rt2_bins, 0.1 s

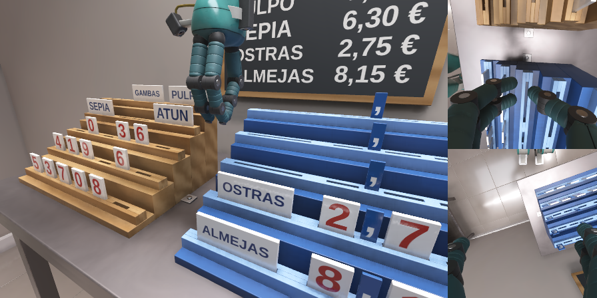R 422 -121 417, 0 0 -100, 0 100 0, 126, tips 0 -75 146, 12 74 147, -12 74 147. L 392 288 175, -1 -1 -100, 96 27 -1, 12, tips 0 15 145, 12 -14 147, -12 -14 146. Base. Head 45 19. Camera 174 66 222, 67 67 -32, 71 -71 0

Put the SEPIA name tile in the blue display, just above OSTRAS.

0 128 128 128 128 128 128 0 128 128 128 128 128 128 128 128 128 126 147 129 130 126 128 230 128 128 128 128 128 128 128 128 128 128 128 128 128 128
